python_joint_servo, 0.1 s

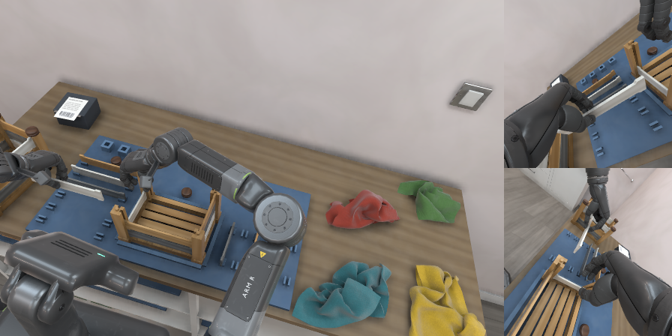R joints 126 14 -104 87 133 -50 -24, 455 104 219, 0 2 -100, 7 100 1, 23, tips 15 28 125, 24 66 125, 7 66 125, -10 41 63, -22 40 57. L joints 106 84 -75 131 78 -79 48, 413 324 193, 4 -3 -100, -100 0 -4, 2, tips 16 -39 125, 24 -55 126, 6 -55 125, -10 -43 56, -22 -42 51. Torso joints 206. Base. Camera -29 -242 1003, 64 7 -77, 24 -96 11
right.servo_j([2.194, 0.239, -1.821, 1.510, 2.313, -0.867, -0.415])
right.gripper.move(0.023)
right.move_thumb(0.015, 0.028, 0.125)
right.move_index(0.024, 0.066, 0.125)
right.move_middle(0.007, 0.066, 0.125)
right.move_ring(-0.010, 0.041, 0.063)
right.move_little(-0.022, 0.040, 0.057)
left.servo_j([1.842, 1.471, -1.305, 2.289, 1.362, -1.383, 0.841])
left.gripper.move(0.002)
left.move_thumb(0.016, -0.039, 0.125)
left.move_index(0.024, -0.055, 0.126)
left.move_middle(0.006, -0.055, 0.125)
left.move_ring(-0.010, -0.043, 0.056)
left.move_little(-0.022, -0.042, 0.051)
torso.move(0.206)
base.move(0.000, 0.000, 0.000)

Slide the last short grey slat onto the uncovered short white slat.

right.servo_j([2.203, 0.410, -1.822, 1.626, 2.315, -0.909, -0.479])
right.move_index(0.024, 0.065, 0.125)
right.move_ring(-0.010, 0.041, 0.065)
right.move_little(-0.021, 0.040, 0.059)
left.servo_j([1.982, 1.323, -1.328, 2.310, 1.405, -1.504, 0.991])
left.gripper.move(0.000)
left.move_thumb(0.017, -0.051, 0.121)
left.move_index(0.023, -0.050, 0.124)
left.move_middle(0.006, -0.051, 0.123)
left.move_little(-0.021, -0.041, 0.052)
